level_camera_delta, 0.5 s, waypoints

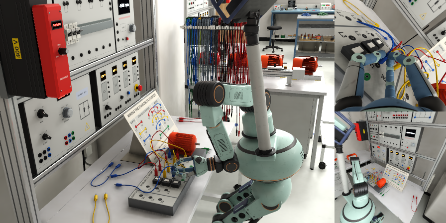R 8 791 1331, -99 14 2, -1 -22 98, 4, tips 0 -21 145, 4 -1 146, -5 2 146. Base. Camera 881, -1 36 93, 100 3 0

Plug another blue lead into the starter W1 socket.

R505505501500500496519t500521489i470486474m530483473 B500500500
